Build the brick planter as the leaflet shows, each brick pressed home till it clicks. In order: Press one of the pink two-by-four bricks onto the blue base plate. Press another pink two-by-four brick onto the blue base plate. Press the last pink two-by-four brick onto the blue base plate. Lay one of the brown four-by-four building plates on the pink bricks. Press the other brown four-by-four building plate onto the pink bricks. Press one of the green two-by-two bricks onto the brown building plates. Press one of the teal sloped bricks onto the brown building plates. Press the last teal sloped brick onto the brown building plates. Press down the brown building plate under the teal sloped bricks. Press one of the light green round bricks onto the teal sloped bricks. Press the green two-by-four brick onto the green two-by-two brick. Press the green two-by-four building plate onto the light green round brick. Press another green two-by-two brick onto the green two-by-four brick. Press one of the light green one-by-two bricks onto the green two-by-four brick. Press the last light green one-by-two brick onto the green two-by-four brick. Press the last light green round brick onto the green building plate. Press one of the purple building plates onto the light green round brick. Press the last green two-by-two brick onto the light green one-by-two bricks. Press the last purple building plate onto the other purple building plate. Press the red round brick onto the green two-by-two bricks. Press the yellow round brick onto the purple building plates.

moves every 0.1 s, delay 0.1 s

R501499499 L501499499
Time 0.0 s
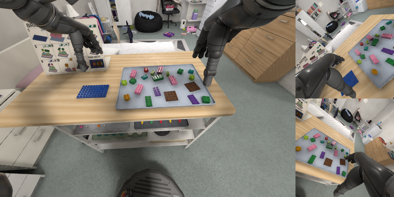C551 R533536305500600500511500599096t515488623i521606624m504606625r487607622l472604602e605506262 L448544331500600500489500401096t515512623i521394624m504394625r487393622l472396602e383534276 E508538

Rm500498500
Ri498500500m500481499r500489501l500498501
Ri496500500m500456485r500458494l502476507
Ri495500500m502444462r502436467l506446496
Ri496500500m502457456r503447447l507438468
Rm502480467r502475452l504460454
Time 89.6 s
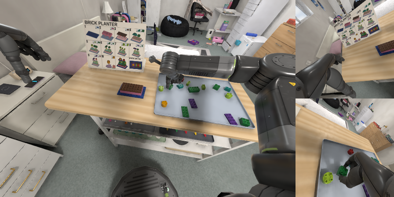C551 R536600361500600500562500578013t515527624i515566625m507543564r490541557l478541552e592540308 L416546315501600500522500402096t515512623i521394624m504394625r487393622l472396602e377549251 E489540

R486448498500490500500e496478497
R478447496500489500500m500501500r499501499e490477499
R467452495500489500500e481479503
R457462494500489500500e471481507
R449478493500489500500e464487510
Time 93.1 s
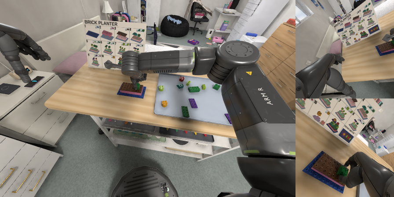C551 R486598354500600500514500599014t515527624i515566625m507545563r490542556l478542551e561537316 L416546314501600500522500402096t515512623i521394624m504394625r487393622l472396602e377549251 E489540

R501510499
hold
hold
R501502499t502520494i503481494
R501498499t501500500i500499500
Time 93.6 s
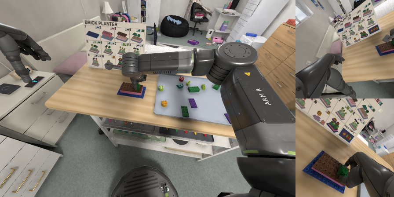C550 R486599355500600500514500599014t515527624i515566625m507545563r490542556l478542551e561538316 L416546315501600500522500402096t515512623i521394624m504394625r487393622l472396602e377549252 E489540

R501497499t500499500i500501500
Rt500499500i500501500
R502497499t500499500i500502500
R502496499t500498500i500502500
R501491499t500493500i500507500m500499504r500500503l500499503
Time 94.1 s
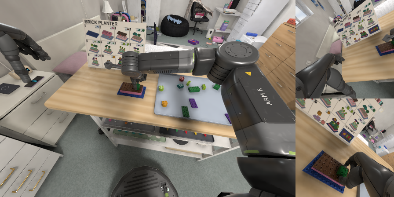C551 R487598354500600499514501599019t515524624i515569626m507545563r490542556l478542551e561538315 L416546314501600500522500402096t515512623i521394624m504394625r487393622l472396602e377549251 E489540

R503486499t500497500i500503500m500499506r500499504l500499504
R515484500500497500500t500496500i500503500m500500506l500499503
R531486501500494500500t500499500m500500506r500499505l501499505
R546490503500491500500m500499505r500499505e550495490
R554492503500489500500t501500500r500499505l501499504e558497485
